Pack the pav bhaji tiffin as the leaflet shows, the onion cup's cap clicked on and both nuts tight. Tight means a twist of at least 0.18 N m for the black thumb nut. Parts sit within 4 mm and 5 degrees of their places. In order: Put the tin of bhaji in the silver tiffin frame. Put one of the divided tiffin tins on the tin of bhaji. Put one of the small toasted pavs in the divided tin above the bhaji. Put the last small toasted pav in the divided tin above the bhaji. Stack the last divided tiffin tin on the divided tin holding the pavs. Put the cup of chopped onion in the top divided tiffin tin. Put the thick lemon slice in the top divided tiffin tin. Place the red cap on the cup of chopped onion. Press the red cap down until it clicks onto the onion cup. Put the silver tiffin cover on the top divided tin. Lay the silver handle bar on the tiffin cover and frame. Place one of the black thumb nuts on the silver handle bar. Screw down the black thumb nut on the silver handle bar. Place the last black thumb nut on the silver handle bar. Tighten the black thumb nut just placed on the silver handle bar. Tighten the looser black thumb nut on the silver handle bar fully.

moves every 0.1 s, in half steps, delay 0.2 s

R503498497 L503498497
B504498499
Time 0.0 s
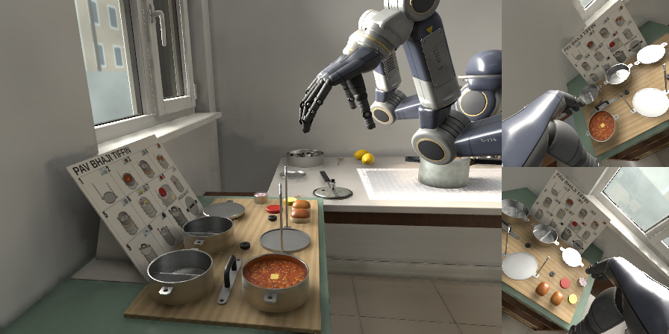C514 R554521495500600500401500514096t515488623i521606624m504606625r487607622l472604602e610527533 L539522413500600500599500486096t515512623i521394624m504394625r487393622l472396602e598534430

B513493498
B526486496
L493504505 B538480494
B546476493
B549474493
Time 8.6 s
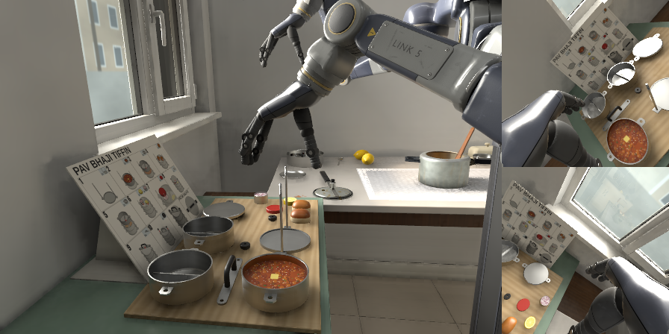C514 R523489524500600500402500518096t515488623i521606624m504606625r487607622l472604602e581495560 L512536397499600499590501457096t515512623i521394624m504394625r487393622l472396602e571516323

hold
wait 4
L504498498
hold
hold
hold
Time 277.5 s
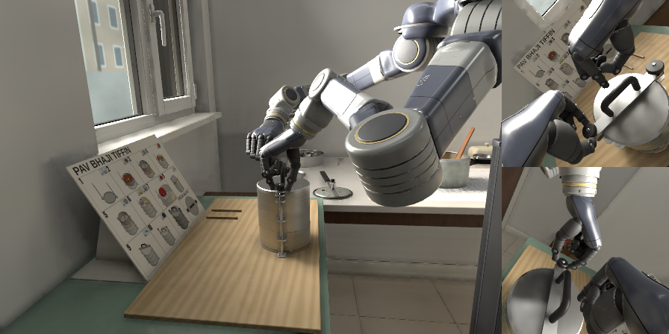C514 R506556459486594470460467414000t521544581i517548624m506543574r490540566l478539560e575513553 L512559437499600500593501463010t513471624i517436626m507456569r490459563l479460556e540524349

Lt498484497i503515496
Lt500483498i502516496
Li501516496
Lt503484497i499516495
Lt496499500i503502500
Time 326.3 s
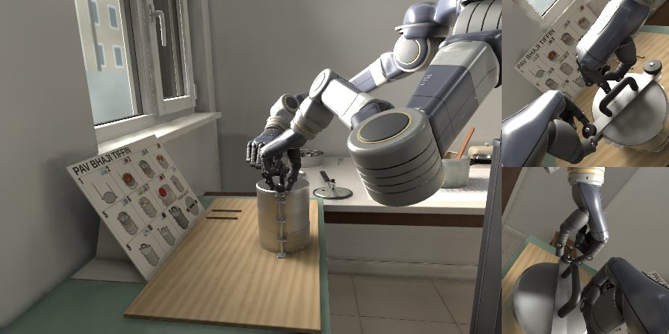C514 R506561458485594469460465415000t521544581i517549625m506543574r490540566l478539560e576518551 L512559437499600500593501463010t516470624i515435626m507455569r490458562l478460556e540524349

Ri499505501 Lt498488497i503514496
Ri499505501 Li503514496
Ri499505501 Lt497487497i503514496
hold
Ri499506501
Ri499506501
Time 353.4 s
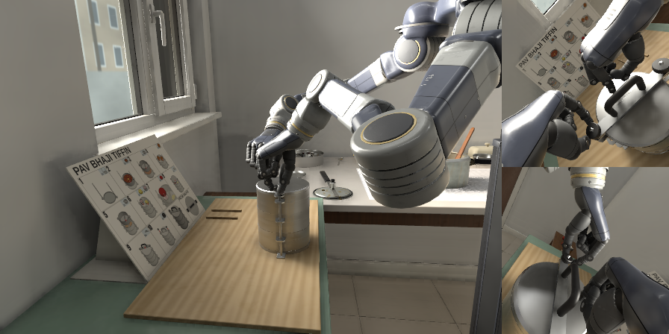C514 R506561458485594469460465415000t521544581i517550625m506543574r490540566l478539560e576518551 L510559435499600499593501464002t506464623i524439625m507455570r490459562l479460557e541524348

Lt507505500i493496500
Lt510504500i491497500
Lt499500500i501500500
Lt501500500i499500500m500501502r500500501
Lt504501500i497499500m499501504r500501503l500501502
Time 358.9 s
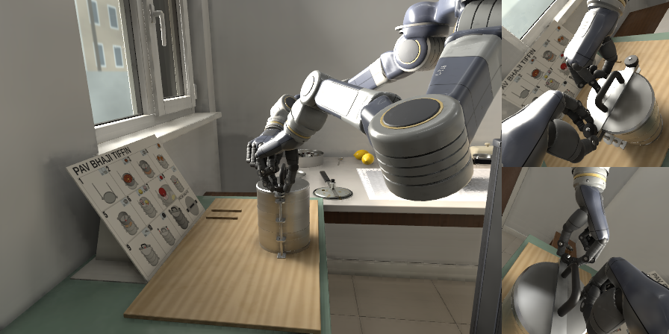C514 R506561458485594469460465415000t521544581i517550625m506543574r490540566l478539560e576518551 L512559436499600500576501434016t519469624i524437626m505440625r490458557l478459551e544519341

L502500501500522500500e499480489
L502500501500516500500t495472488
Ri499502500
hold
hold
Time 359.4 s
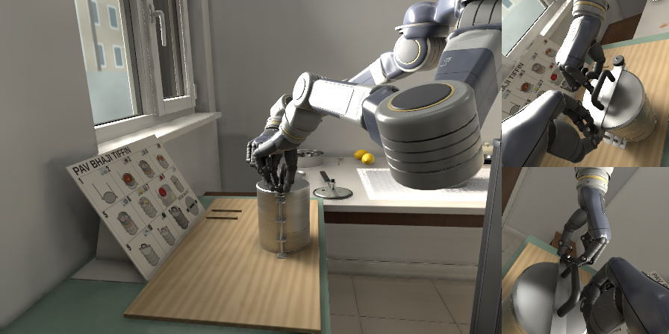C514 R506561458485594469460465415000t521544581i517550625m506543574r490540566l478539560e576518551 L512559436499600500565501424015t521469624i524437626m505441624r490457556l478458550e544516339

Ri499503500 Lt496485496i498510497m500505498
Lt500501500i500501500m500501500
Lt500501500i500499500m500499500
Ri499503500 Lt499502500i500497500m500497500
Ri499503500 Lt499503500i500496500m500496500
Ri499503500 L501500498t497508500i500492499m500490500r500501502l500501501
Ri499503500 Lt496512500i500487499m501484500r500504504l501502505
Ri499503500 Lt496509500i500490499r500501505l500501504
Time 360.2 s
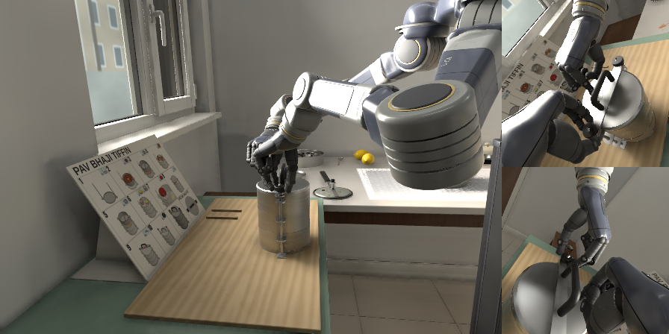C514 R506561458485594469460465415000t521544581i517550625m506543574r490540566l478539560e576518551 L512559436499600501565501424023t521473624i524433626m505437625r490457556l478458550e544516339

Ri499503500 Lt496505500i500496500m501494500r500501503l501502504
Lr500499504l501501504
Ll501501504
Ri499503500 Lr500499503l500499503
Ri499503500 L500500500500494500500i500501500r500500502l500500502
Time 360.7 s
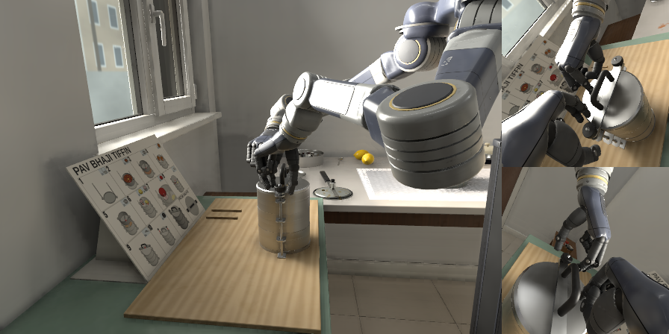C514 R506561458485594469460465415000t521544581i517551625m506543574r490540566l478539560e576518551 L512559436499600500565501424046t516483624i524423626m506423625r490459562l479461557e544516339

Ri499503500 L500500500500484500500
L500500500500474500500r500501501
L500500500500466500500r500501501
Ri499503500 L500500500500464500500
Ri499503500 L500500500500464500500e486516527
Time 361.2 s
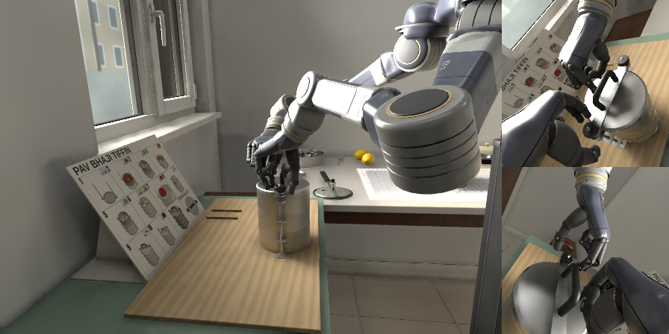C514 R506561458485594469460465415000t521544581i517551625m506543574r490540566l478539560e576518551 L512559436499600500575501434045t515484624i524423626m506423625r490459565l479461560e544519342

Ri499503500 L499500502500464500500
Ri499503500 L500500500500468500500
Ri499503500 L500500500500478500500
hold
hold
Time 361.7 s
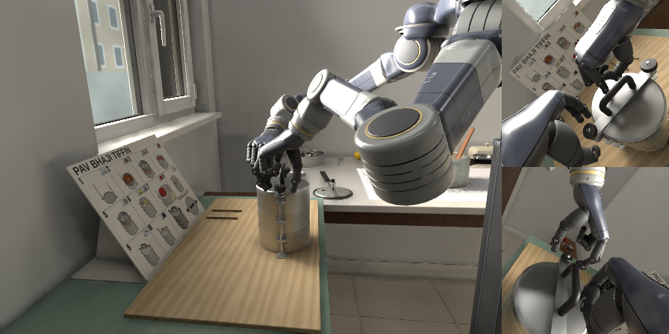C514 R506562458485594469460465415000t521544581i517551625m506543574r490540566l478539560e576518551 L512559436499600501592501461045t515484624i524423626m506423625r490460566l479461560e541524348

hold
L503502500
L504502501
hold
hold
hold
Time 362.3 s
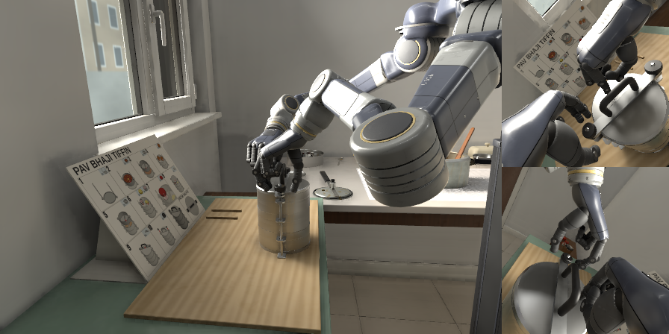C514 R506562458485594469460465415000t521544581i517551625m506543574r490540566l478539560e576518551 L512559436499600500593501463045t515484624i524423626m506423625r490460566l479461560e541524349

Lt500495500i500506500m500504500
hold
Lt500495500i500506500m500504500
Lt500496500i500506500m500504500
Lt500496500i500506500m500504500
Lt500496500i500506500m500504500
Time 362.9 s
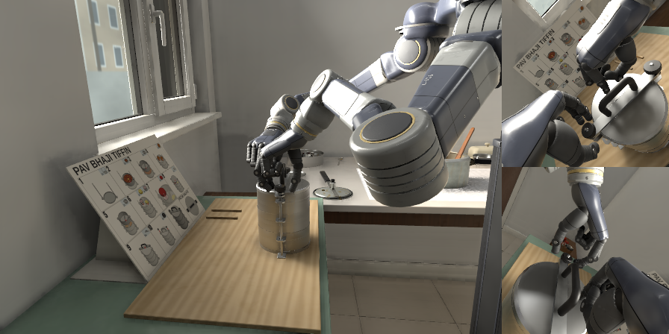C514 R506562458485594469460465415000t521544581i517551625m506543574r490540566l478539560e576518551 L513559436499600500593501463033t515478624i524431626m506428625r490460566l479461560e541524349

Lt499496500i500506500m500504500
Lt499496500i499501499m500504500
Lt500496500i499500499m500504500
Lt500495500m500504500
Lt500495500m501500500
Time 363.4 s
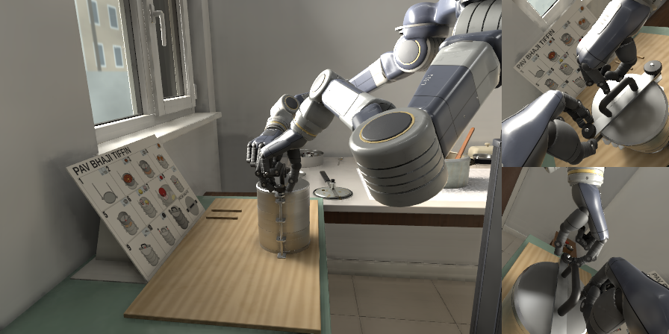C514 R506562458485594469460465415000t521544581i517551625m506543574r490540566l478539560e576518551 L512559436499600500593501463023t515473624i524435626m506434625r490460566l479461560e541524349

Lt500495499i500503499m500502499
Lt502485495i499509498m500508497r500500498l500499498
Ri500502500 Lt503474490i498514496m499514494r500500497l501500497
Lt503472488i498515495m499515494l501499497
Lt503471488i498516495m499515494r500500497l501499497
Lr500500497
Lt502475490i497514495m500513495l500500498
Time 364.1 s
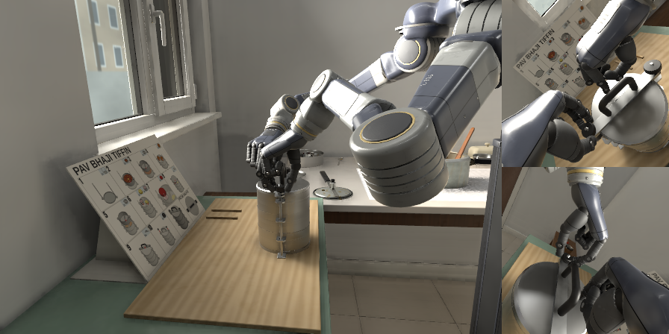C514 R506562458485594469460465415000t521544581i517551625m506543574r490540566l478539560e576518551 L513559436499600500593501463017t515468624i525436625m505436625r490459562l479460556e541524349

Lt502480493i497511497m501510496r500500497l500500498
L498500499500504500500l500500498
L498500499500510500500r500499497l500499498
L500500500500518500500l500499498
Ri499501500 L500500500500522500500
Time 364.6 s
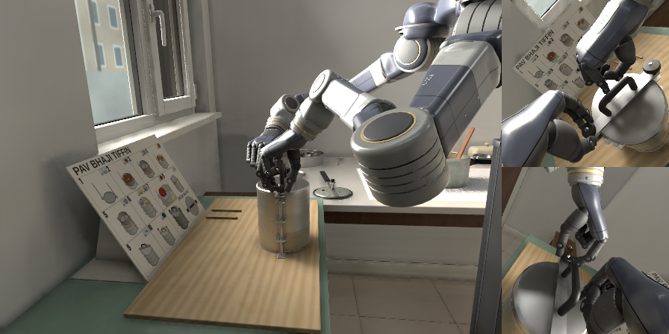C514 R506562458485594469460465415000t521544581i517551625m506543574r490540566l478539560e576518551 L512559436499600500592501461018t515469624i524436626m506437625r490460559l479460553e541524348

L500500500500522500500t502479492i498512496r499499499l500499499
L500500500500522500500e504480483
L502500501500524500500
L502500501500524500500t499480493r500499499
L502500501501524498500t499477492i498513496m500510496
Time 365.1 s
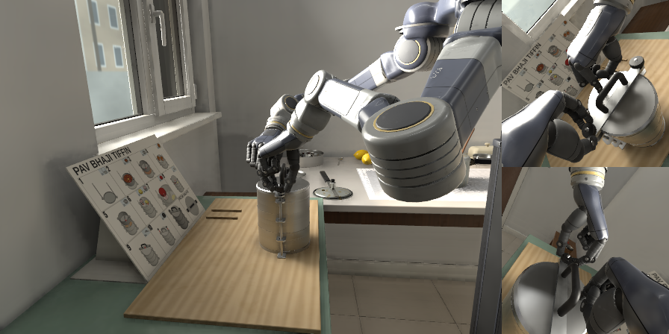C514 R506561458485594469460465415000t521544581i517551625m506543574r490540566l478539560e576518551 L512559436499600500582501443017t517469624i524436625m506437625r490458557l478458551e543521344

L502500501501524498500t498474490i498515495m500511495
L502498501500522500500t498471488i498516494m500512495
L503500503500520500500t497472488
Ri499502500 L503500503500516500500t495472488
hold
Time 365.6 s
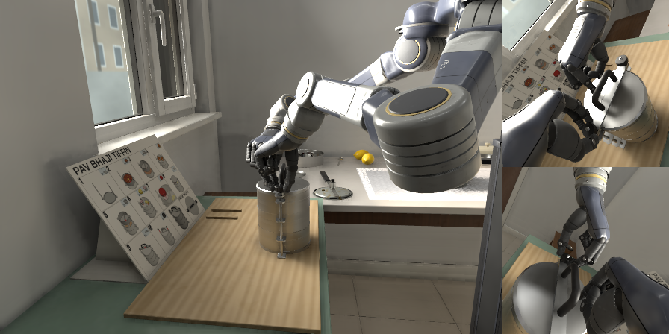C514 R506561458485594469460465415000t521544581i517550625m506543574r490540566l478539560e576518551 L512559436499600500567501426016t520468624i523436625m506439624r490457556l478458551e544516339

Ri499503500
hold
Lt493472488m500510495
L500500500500500500500
Lt492472488
hold
Lt491472488
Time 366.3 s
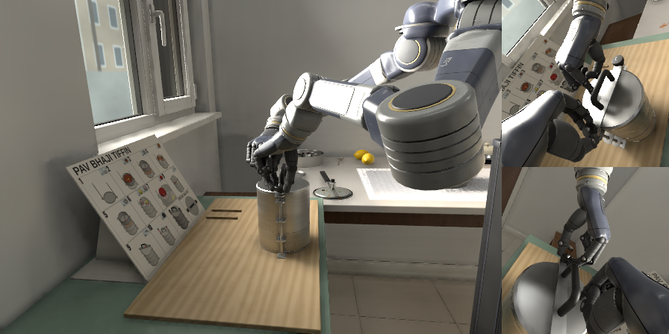C514 R506561458485594469460465415000t521544581i517551625m506543574r490540566l478539560e576518551 L512559436499600501566501424016t520468624i524436625m506439624r490457556l478458551e544516339

Lt496483494i499510497m500506497
Lt499497500i500502500m500501500
Lt500501500i500499500m500499500
L502500501t499502500i500498500m500497500
Lt499503500i500497500m500496500
Lt498506500i500494500m500494500r500501501l500501501
Lt496512500i500490500m500486501r500503503l500500503
Lt496510500i500492500m500489501r500502506l500501504
Lt496507500r500501504
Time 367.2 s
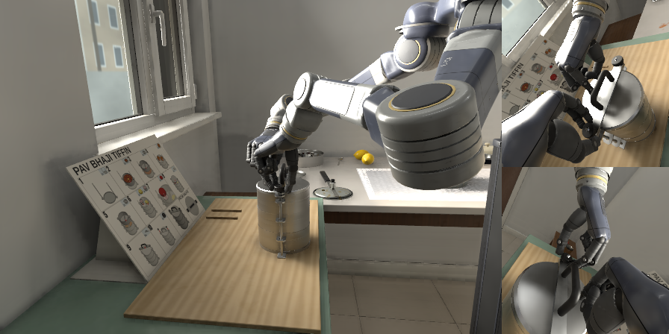C514 R506562458485594469460465415000t521544581i517551625m506543574r490540566l478539560e576518551 L512559436499600500565501424025t521473624i524431626m506434625r490458556l478458551e544516339

Lr500500503l501502505
Lr500500502l501502503
Lt499500500r500500502l501501503
Lr500500502
Lr500500502
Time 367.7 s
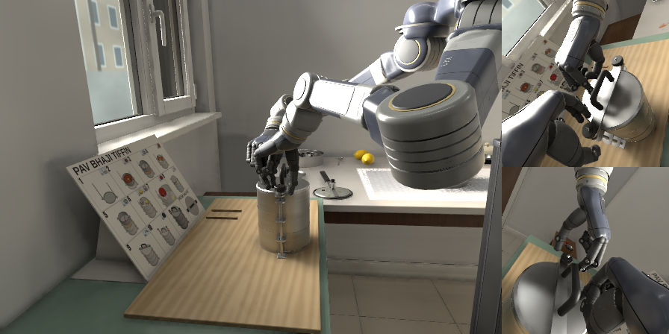C514 R506562458485594469460465415000t521544581i517551625m506543574r490540566l478539560e576518551 L512559436499600500565501424045t516483624i524423626m506423625r490460563l479461558e544516339

Ri500501500 Lr500500502l500500501
Lr500500502
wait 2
L502500501500490500500
L503500503500478500500
L502500501501470498500
L499500502501466498500
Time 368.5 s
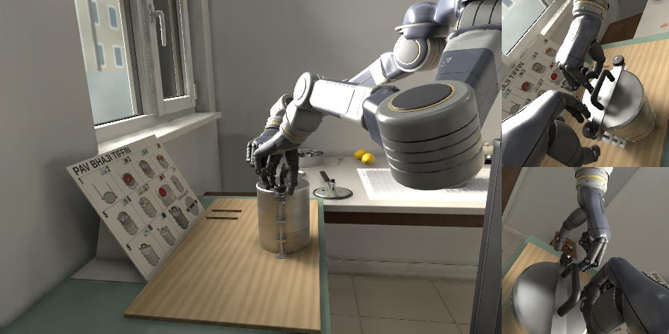C514 R506562458485594469460465415000t521544581i517551625m506543574r490540566l478539560e576518551 L512559436499600500567501426045t515483624i524423626m506423625r490460566l479461560e544516339

L499500502500464500500
L499498502500464500500e483514530
L499500502500466500500
L497500500499472502500
L500500500497484500500
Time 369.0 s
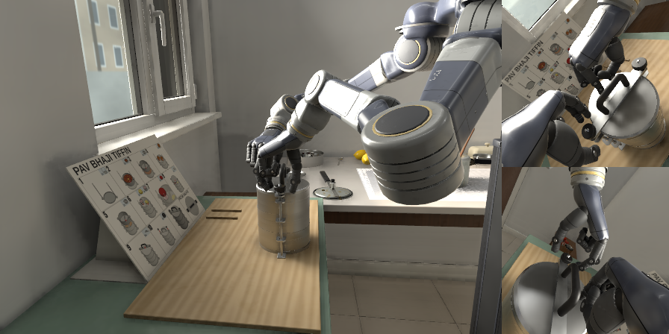C514 R506562458485594469460465415000t521544581i517551625m506543574r490540566l478539560e576518551 L512559437499600501589501454045t515483624i524423626m506423625r490460566l479461560e541523347

hold
L500502500500500500500
hold
hold
L501500496
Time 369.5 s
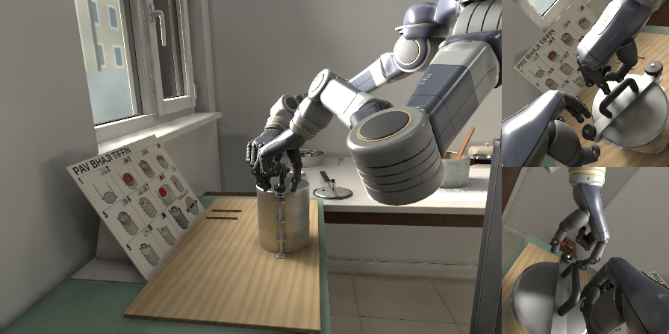C514 R506562458485594469460465415000t521544581i517551625m506543574r490540566l478539560e576518551 L512559437499600500593501463045t515483624i524423626m506423625r490460566l479461560e540524349

L502500494
L503500497
Ri500500499
hold
hold
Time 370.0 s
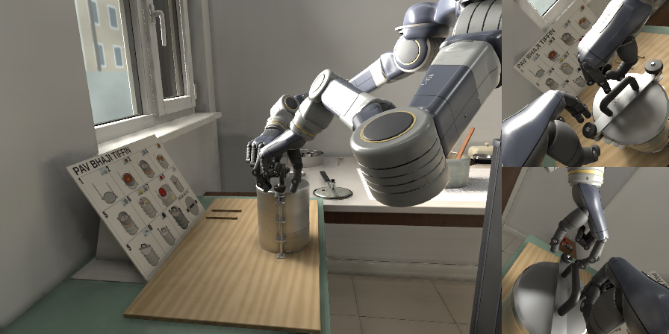C514 R506562458485594469460465415000t521544581i517551625m506543574r490540566l478539560e576518551 L512559436499600500593501463045t515483624i524423626m506423625r490460566l479461560e541524348

hold
Lt500495500i500506500m500505500
hold
Lt500495500i500506500m500505500
Lt500496500i500506500m500505500
Ri500499499 Lt500496500i500506500m500505500
Ri500499499 Lt500496500i500507500m500505500
Lt500495500i500507500m500505500
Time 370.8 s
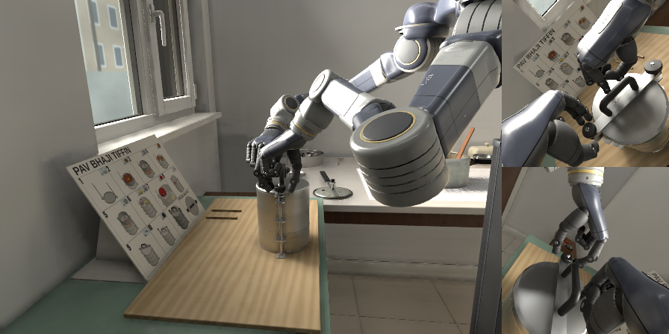C514 R506562458484594469460465415000t521544581i517551625m506543574r490540566l478539560e576518551 L512559436499600500593501463032t515477625i524431626m506429626r490460566l479461560e541524348

Lt500495500i500501500m500505500
Lt500495500m500505500
Lt499500500i499500499m500506500
Lt500496499i499506499m500502499
Lt501484495i498512497m500507496r500499498l500500498
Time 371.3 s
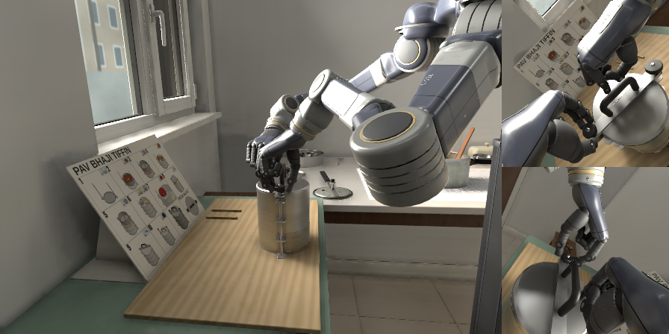C514 R506562458485594469460465415000t521544581i517551625m506543574r490540566l478539560e576518551 L512559436499600500593501463021t515472625i524435626m506437626r490460566l479461560e541524348

Lt502476492i498515496m500510495r500500497l501500497
Lr500500497
Lr500500497l501499497
L500500500500502500500t503477492i498514495m499509496r500500497
L500500500500510500500i498515495m499510496r500500497l500500498
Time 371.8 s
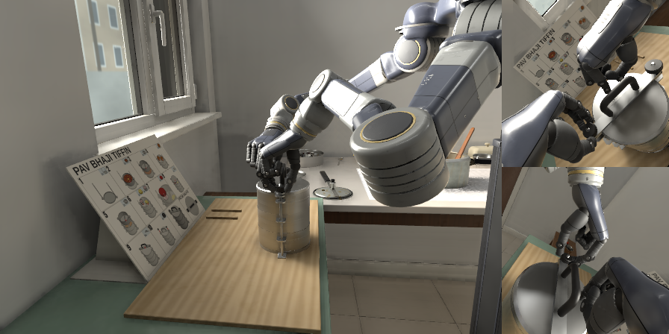C514 R506562458485594469460465415000t521544581i517551625m506543574r490540566l478539560e576518551 L512559436499600500593501463017t515470624i524437626m506439625r490460563l479461556e541524348

L500500500500518500500t503476492r500500497l500500498
L500500500500522500500t503476491l500500498
L500500500500522500500t503473489i497516494m500510495r500499497l500499498
L500500500500522500500t502470488i496518494m500511495l500499498e505480481
Ri500501500 L500500500500524500500i496519493
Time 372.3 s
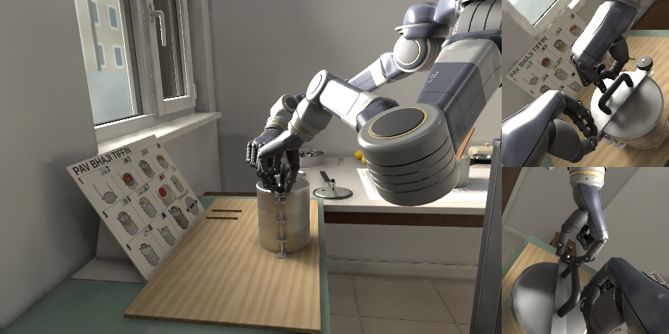C514 R506561458485594469460465415000t521544581i517550625m506543574r490540566l478539560e576518551 L512559436499600500586501449016t517470624i525436626m505441625r490460558l479460553e543522345

L502500501500524500500r500499499l500499499
Ri500501500 L502500501500524500500m500510495l500499499
L502500501500524500500
L502500501500522500500t497470487i497520492r499499499
Ri500502500 L502500501498520499500
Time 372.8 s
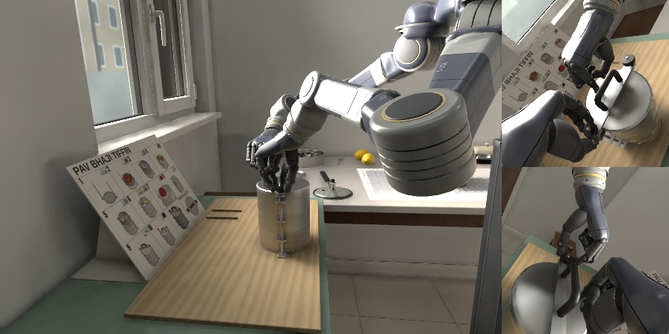C514 R506561458485594469460465415000t521544581i517550625m506543574r490540566l478539560e576518551 L512559436499600500573501432015t521469624i524436626m505442624r490458557l478458551e544517340

L503500503500518497500t494471487i497521492m500507496r499499499
Ri499503500
Lt492471488i497522492m500506497r500499500
Ri499504500 L504500501500502500500
Lt491471488
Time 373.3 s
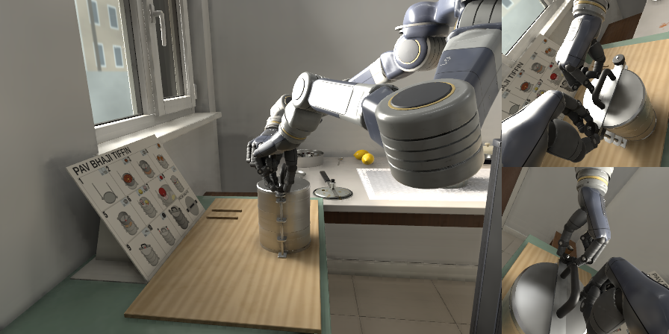C514 R506561458485594469460465415000t521544581i517549625m506543574r490540566l478539560e576518551 L512559436499600500565501424015t522469624i524434626m505443624r489457556l478458551e544515339

hold
Ri499504501 Lt496483494i499514496m500504498
Lt499497499i500502499m500501499
Lt500501500i500499500m500499500
Ri499504501 Lt499503500i500498500m500498500
Ri499504501 Lt499503500i500497500m500497500
Lt498506500i500495500m500493500r500501501l500501501
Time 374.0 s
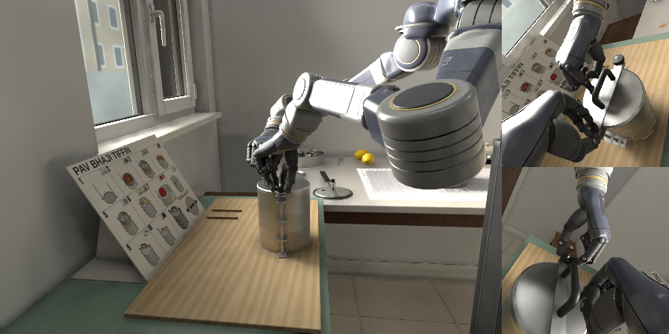C514 R506561458485594469460465415000t521544581i517550625m506543574r490540566l478539560e577518551 L512559436499600500565501424018t523470624i524433626m505441624r490457556l478458551e545515339

Ri499504501 Lt496512500i500490499m501484500r500500503
Lt495510500i500492499m502481500r500501504l501502505
L498500499t495507500i500496499m501489500r500501503l501501503
Lm500498501r500503504l501501506
Lm500502501r500502504
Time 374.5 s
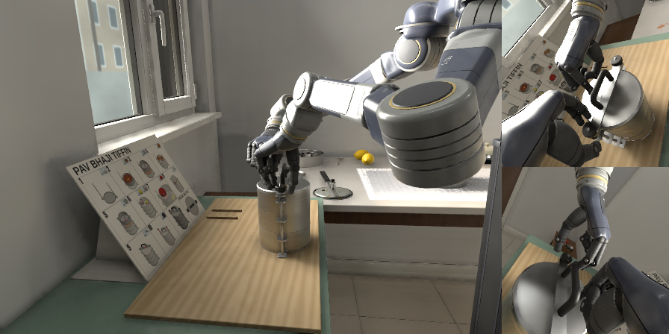C514 R506562458485594469460465415000t521544581i517551625m506543574r490540566l478539560e577518551 L512559436499600500565501424044t518482624i524423626m506422624r490458559l478460554e544515339

Ll500501504
Lr500500502l500500502
Lr500500502
hold
hold
Ri500502500
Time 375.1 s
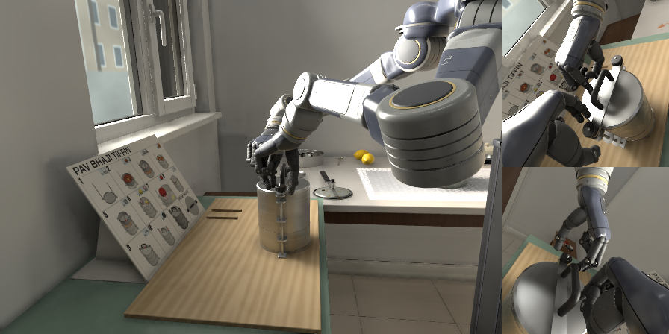C514 R506562458485594469460465415000t521544581i517551625m506543574r490540566l478539560e577518551 L512559436499600500565501424045t516484624i524423625m506423625r490460565l478461560e544515339

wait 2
R503520500
R503506500
R503486500
R503450500
R504422501501502498500i500501500e486446514
R509426505501510496500i500499500e489430520
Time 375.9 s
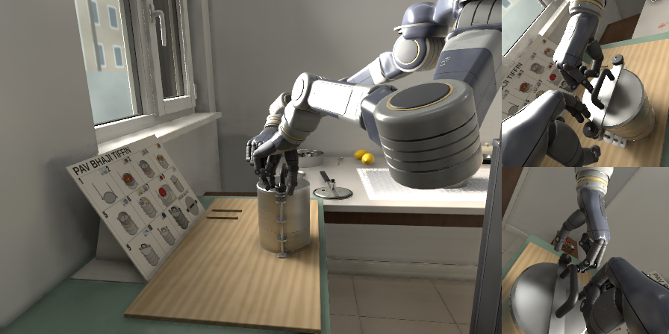C514 R506559458486594470460467414000t521544581i517550625m506543574r490540566l478539560e576517552 L512560436500600500565500424045t516484624i524423625m506423625r490460565l478461560e544515339

R511442509502520491500e495434516
R513470513503530490500e502434517
R513490513503534487500 L502498501
R514498514503536487500 L502482501
R514498514504536488500 L502462501500502500500
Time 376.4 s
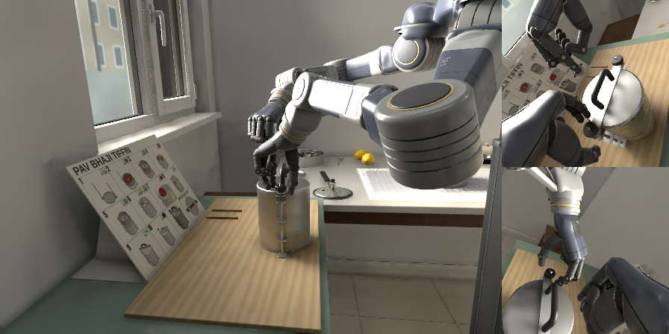C514 R508545461487596475444472422000t521544581i517548625m506543574r490540566l478539560e574500556 L512559436500600500565500424045t516484624i524423625m506423625r490460565l478461560e544515339

R514500514504536488500 L502440504502504501500e483466502
R514500514504536488500 L500430510504510501500e483460499
R514500514504536488500 L496450520512520502500
R513500516506536489500 L490480531516528503500
R513500516505536491500 L489496535517532504500
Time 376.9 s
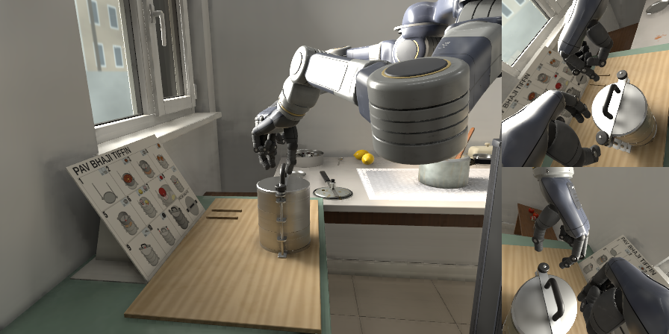C514 R512545465492598483417484447000t521544581i517548625m506543574r490540566l478539560e575490558 L511546439499600504558504419045t516484624i524423625m506423625r490460565l478461560e541509339

R513498513506538492500 L489500535516534505500
R514498514506538492500 L489500535518532507500
R514500514506536492500 L491500536519532508500
R514500514506536492500e473488483 L491500536518534510500
R516500513508536494500e468488479 L489500535517532511500
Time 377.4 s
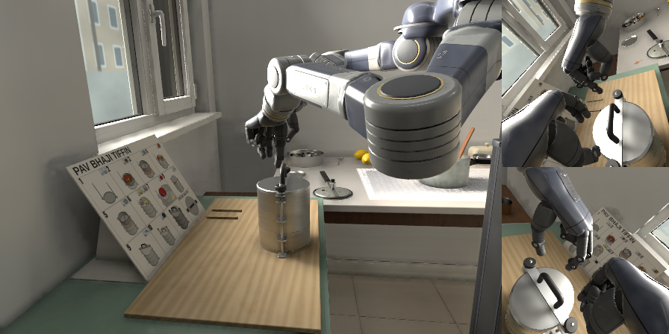C514 R515545470494599490403492475000t521544581i517548625m506543574r490540566l478539560e572492556 L508545448498598519533519408045t516484624i524423625m506423625r490460565l478461560e541513341

R514500514508536494500e468492476 L492500529515526510500
R514500514508536494500e466492472 L495500522512520507500
R513500513509532495500 L500500513
R511498509507526498500
R506498505504514498500
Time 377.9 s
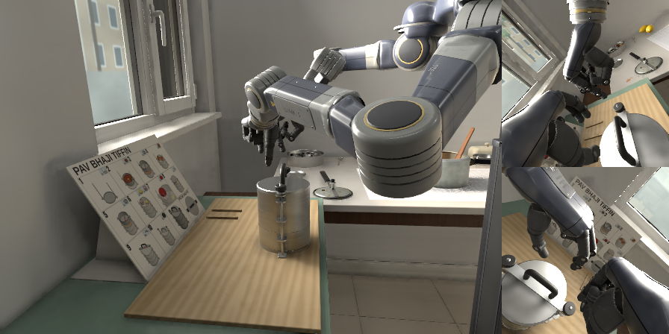C514 R518545474499600498401499511000t521544581i517548625m506543574r490540566l478539560e563489549 L506545457497595533508533406045t516484624i524423625m506423625r490460565l478461560e540521347

hold
R503500500
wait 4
L504498498
hold
hold
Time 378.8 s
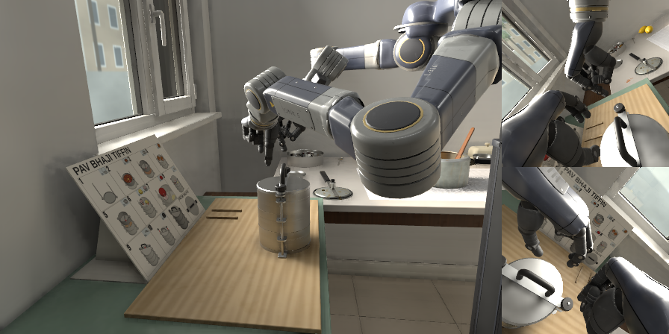C514 R519545475499600500401499517000t521544581i517548625m506543574r490540566l478539560e561489548 L506545457497595533508533406045t516484624i524423625m506423625r490460565l478461560e540521347

hold
Lt504497501i500496500
Lt527484499i501480499m500489502r500501505l501500501
Lt548463487i502459491m500466501r499491534l500500516
Lt548443469i503447478m499443491r494450554l493478540
Lt521435456i502459477m498446482r493405532l482437537
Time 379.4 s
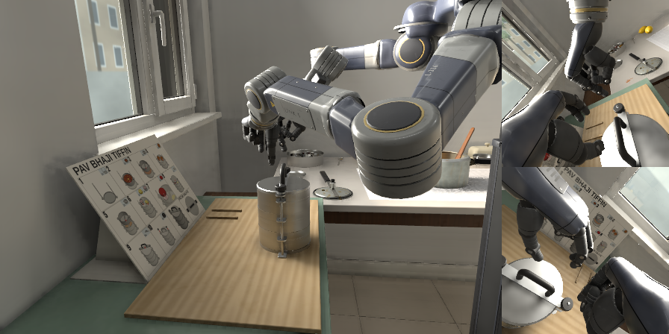C514 R519545475499600500401499517000t521544581i517548625m506543574r490540566l478539560e561489548 L506545457497595532508533406048t544469623i525402624m506409628r489462577l479462564e540521347

Lt493447461i501476482m498465481r494406496l481420507
Lt485470478i500490490l486444488
Lt492491494i499499499m500496497l496482491
Lt497507506i493522518m499521513r500505504l498498498
Lt493521513i490555530m499568515r502549521l502517510
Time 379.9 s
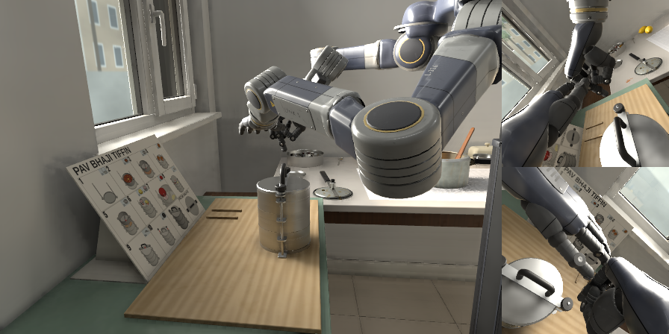C514 R519545475499600500401499517000t521544581i517548625m506543574r490540566l478539560e561489548 L506545457497595533508533406027t560398575i526358599m504353608r483357600l459383591e540521347

Lt482535512i493581522m501595482r505591501l512558507
Lt470543501i498570507m502574454r507588462l518574478
Lt472535494i500540497m503534457r506550451l514554459
Lt480523493l509519463
Lt492510496i500505499m500502493r500502491
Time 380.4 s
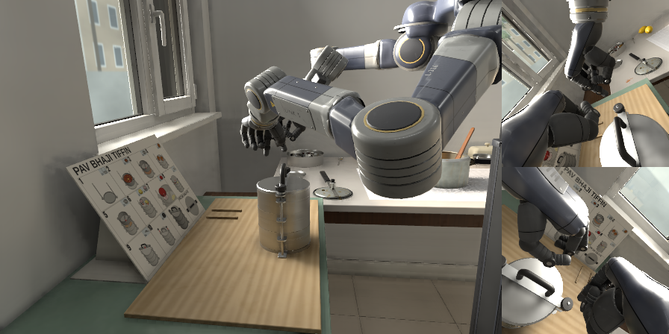C514 R519545475499600500401499517000t521544581i517548625m506543574r490540566l478539560e561489548 L506545457497595533508533406000t532444585i517447626m506455582r490459580l475460576e540521347

Lt496502497m500500495r500500494l501500495
Rt500500502i500503501 Lt499501499
Rt499498517i498517503 Lt498501498r500499496
Rt497481538i497537504
Rt495458540i498548499l501500500
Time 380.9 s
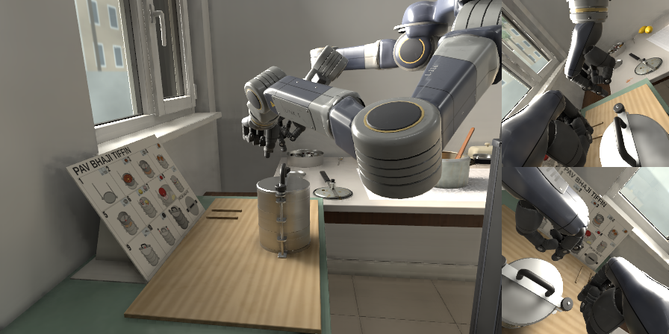C514 R519545475499600500401499517000t521544585i517553626m506543574r490540566l478539560e561489548 L506545457497595533508533406000t522455581i517452624m506457574r490460567l478461560e540521347

Rt496448524i500538497
Rt498464506i501525495
Rt499482498
Rt500493498
hold
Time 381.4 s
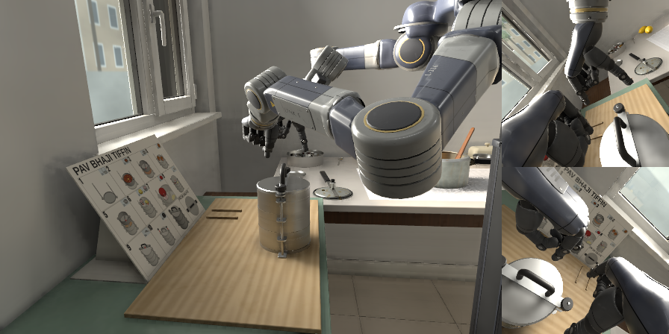C514 R519545475499600500401499517067t516492624i515604624m506543575r490540566l478539560e561489548 L506545457497595533508533406000t521456580i517452624m506457574r490460566l478461560e540521347

hold
Rt500512501i500492502 L503514500
R502502501t499517502i499488502 L503532500
R502512501t499515501i499488501 L502546501
R503524500t500512500i500489500 L502556501e512526504
